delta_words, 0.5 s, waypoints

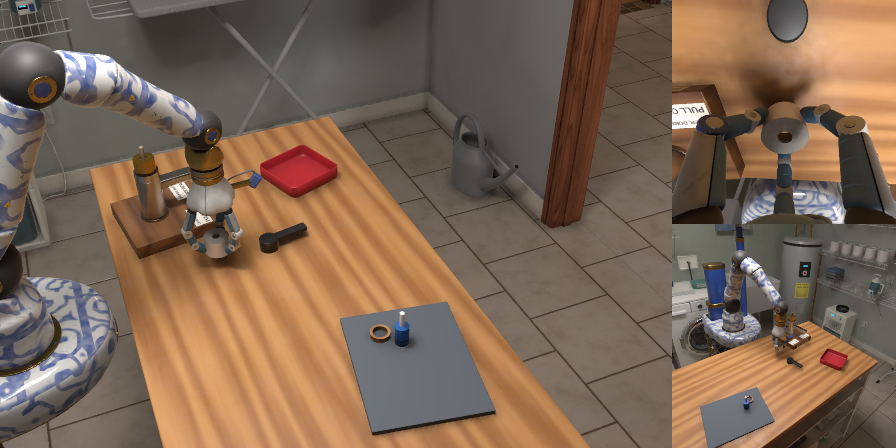R -262 955 1219, -1 100 0, -8 0 -100, 41, tips 0 -27 145, 24 15 146, -26 16 146. Base. Camera 1847, -2 60 80, 100 3 0

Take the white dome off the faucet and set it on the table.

R right 1 down 35 cw 2 close 15t500517493i478487487m522487487 B500500500
